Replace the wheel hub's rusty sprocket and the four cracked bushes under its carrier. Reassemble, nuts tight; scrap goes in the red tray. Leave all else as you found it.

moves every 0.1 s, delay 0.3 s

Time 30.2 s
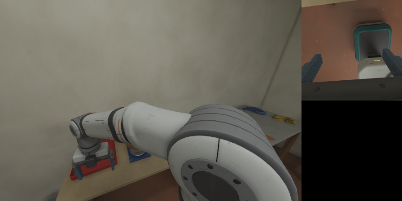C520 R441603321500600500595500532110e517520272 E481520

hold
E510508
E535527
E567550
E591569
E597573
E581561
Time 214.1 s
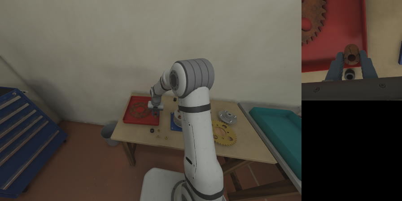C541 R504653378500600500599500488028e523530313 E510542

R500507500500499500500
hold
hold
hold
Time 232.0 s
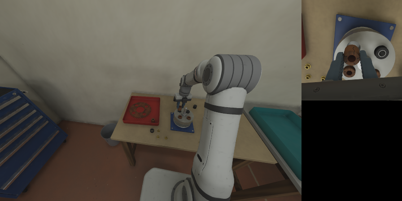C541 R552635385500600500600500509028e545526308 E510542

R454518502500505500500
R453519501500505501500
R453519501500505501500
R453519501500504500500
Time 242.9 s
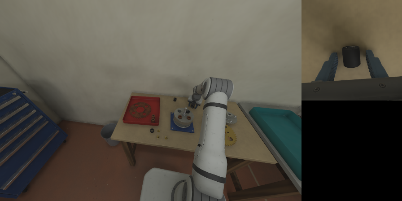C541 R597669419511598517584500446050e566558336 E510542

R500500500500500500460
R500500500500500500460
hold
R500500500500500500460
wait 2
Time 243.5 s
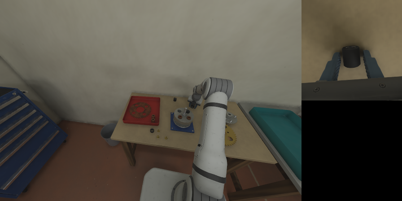C541 R597669419511598517584500446036e566558337 E510542

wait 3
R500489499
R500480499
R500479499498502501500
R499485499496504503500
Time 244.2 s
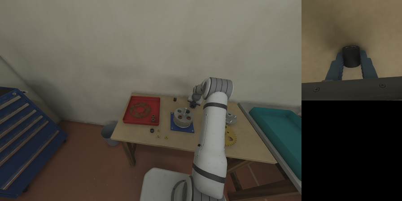C541 R597669419511598517584500446028e566558337 E510542

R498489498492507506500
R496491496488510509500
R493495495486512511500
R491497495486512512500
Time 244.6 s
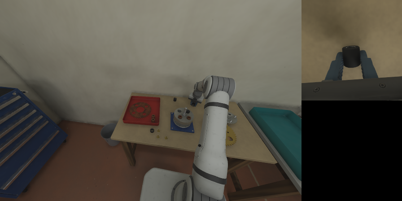C541 R597662418510599514583500444029e566555335 E510542

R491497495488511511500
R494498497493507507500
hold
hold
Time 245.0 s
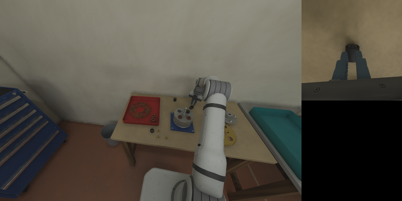C541 R594659417498600497574500433013e569563339 E510542

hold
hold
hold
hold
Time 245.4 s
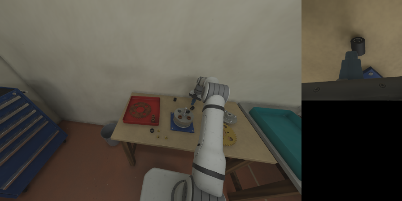C541 R592658416489599489568500427000e570567341 E510542

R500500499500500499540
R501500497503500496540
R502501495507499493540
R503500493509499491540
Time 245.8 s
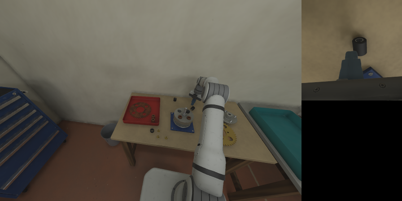C541 R592658416489599489568500427000e570567341 E510542

R504501493509499491537
R504501494509499491500
R503501495508499492500
R501500497505499495500
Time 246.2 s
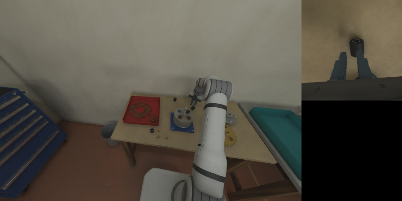C541 R593659415496600496568500427017e568559337 E510542

hold
R501500500
hold
hold
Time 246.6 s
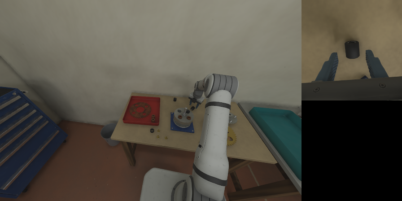C541 R594659412508599508569500428050e565551333 E510542

hold
R501507500
R501514499
R501519500
R500518500
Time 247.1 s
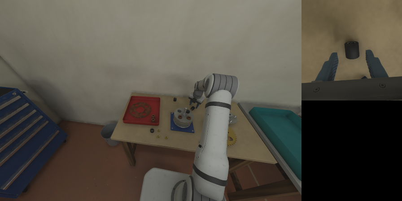C541 R595659412509599508570500428050e565551332 E510542

R500515500
R500511499
hold
R500502500
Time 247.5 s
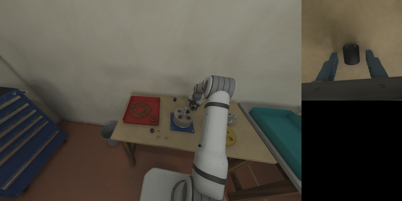C541 R595667412509599508570500428050e566555335 E510542

hold
hold
R500499500500500500460
R500499500500500500460
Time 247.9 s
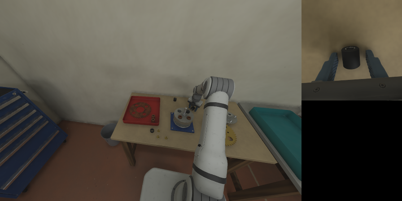C541 R595670412509599508570500428050e566556336 E510542

R500499500500500500460
R500500500500500500460
R500500500500500500464
hold
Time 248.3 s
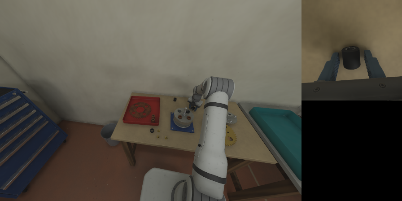C541 R595669412509599508570500428040e566556336 E510542

hold
hold
R500491499
R500482499
R500479499499501501500
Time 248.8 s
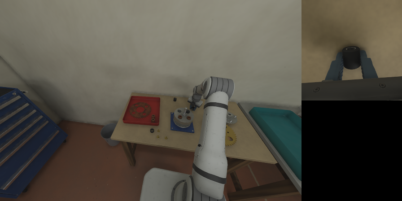C541 R595669412509599508570500428028e566557336 E510542

R499483499497502503500
R497489499494505507500
R495492498490509512500
R492494498488511514500
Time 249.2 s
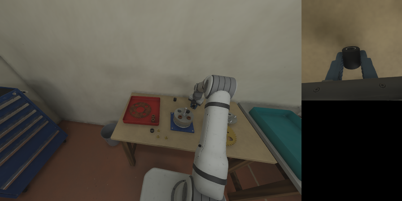C541 R595664412508599508569500428028e566554334 E510542

R490495498489511515500
R489496498490510515500
R489497499490510516500
R488499500490510517500
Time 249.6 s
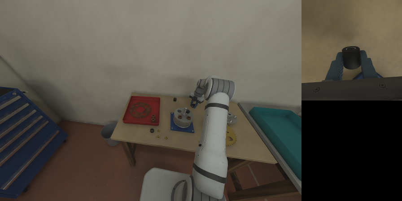C541 R593660411493600495560500420028e569559336 E510542

R487500500491511517500
R488499500492511517500
R488499501493510517500
R488500501493510518500
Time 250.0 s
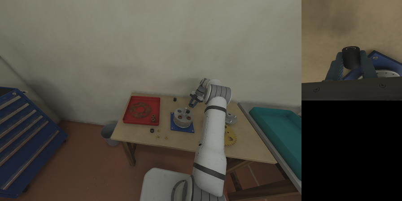C541 R588659411469594483548500412028e574570340 E510542

R489500501494511518500
R490500501495511518500
R489500502496510518500
R490501503496510518500
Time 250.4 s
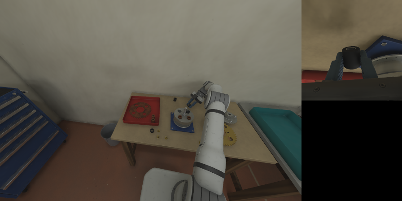C541 R582658411441578480531500405028e579581343 E510542

R492502503497511519500
R494502502498511519500
R495504501498510518500
R497507501499507513500
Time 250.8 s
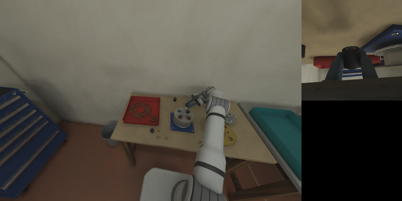C541 R578659413420558487516500401028e584590343 E510542

R499511501499504507500
R500512500
R499512500
R499508500
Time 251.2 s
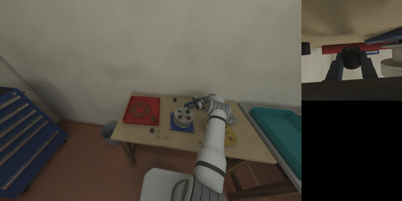C541 R576661413408539497504500400028e589597342 E510542

hold
hold
hold
R500500500
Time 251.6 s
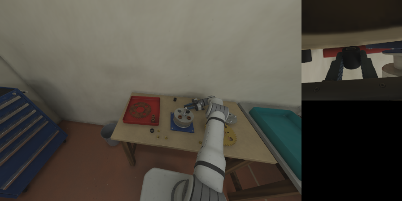C541 R576665413407538497503499400028e589602343 E510542

R500502500
R500504500
R500504500
R500500500
hold
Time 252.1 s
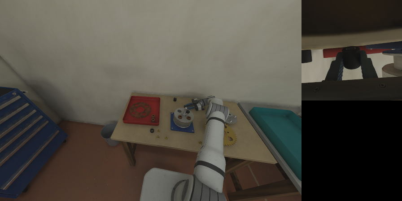C541 R576666413407538497503500400028e589602343 E510542

hold
hold
hold
hold
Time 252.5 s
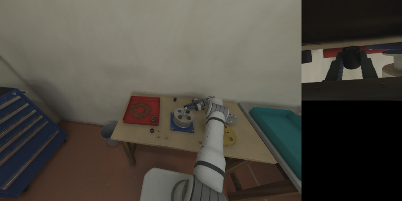C541 R576666414407538497503500400028e589602343 E510542

R500500499500500500514
hold
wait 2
R500499500
hold
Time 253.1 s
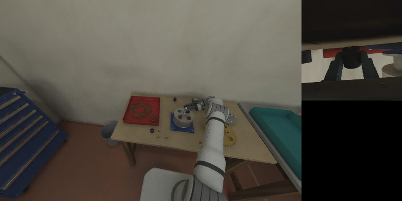C541 R576666413407538497503500400035e589602343 E510542

hold
hold
R500490500500500500506
R500482500
R500483499501498498500
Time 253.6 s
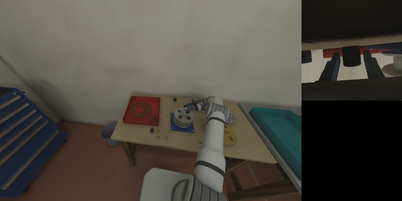C541 R576666413407538497503500400042e589602343 E510542

R501490498501494495500
R501494498501488490500
R501497497502483486500
R501499496503481484500
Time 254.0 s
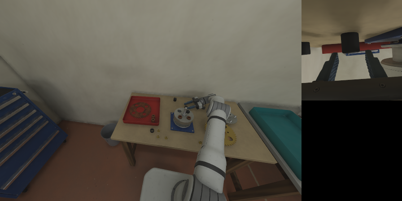C541 R576660413408540495505500400048e589598342 E510542

R502499496504481484500
R502498497506481484500
R502498497507480485500
R502497498508480485500
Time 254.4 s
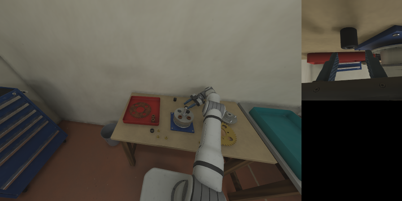C541 R577659412422558476529500404048e584599345 E510542

R503498499508481486500
R502497499510481487500
R502498500511480487500
R502496500512480488500
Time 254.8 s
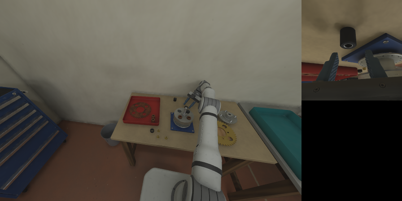C541 R578658411443574465553500415048e577594347 E510542

R502497501512481489500
R503496502513481490500
R502496503514481490500
R501496503515481491500
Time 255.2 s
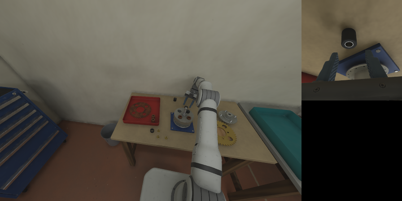C541 R579657411471589466577501437048e569580347 E510542

R500496503515481493500
R500496503516481495500
R499496503515482496500
R499500502511486497500
